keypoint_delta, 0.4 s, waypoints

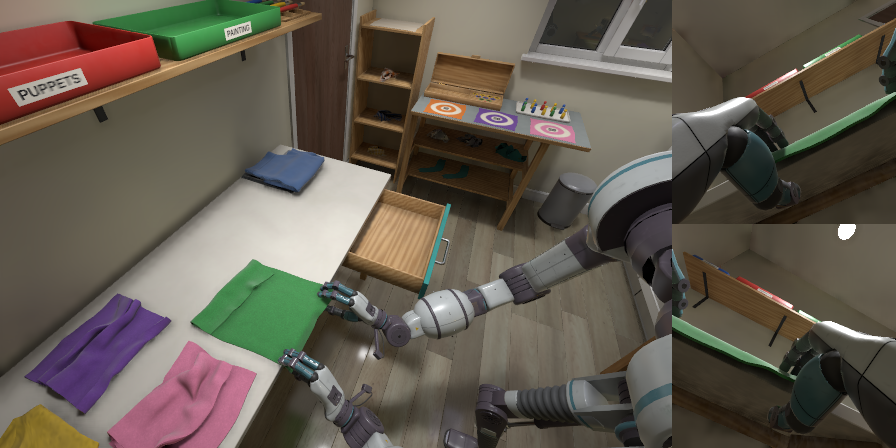R 0 872 573, -94 16 30, -14 -99 8, 56, tips 21 20 153, 30 96 155, 6 97 154. L -90 871 369, -85 17 50, 16 98 -6, 56, tips 22 -20 153, 30 -95 155, 6 -96 155. Base. Camera 1649, 3 68 73, 100 -4 0

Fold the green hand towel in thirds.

R503497498499493501501510500t500506500i500495499m499499500 L503497499498488501501513499t500492500i500507500m500506500
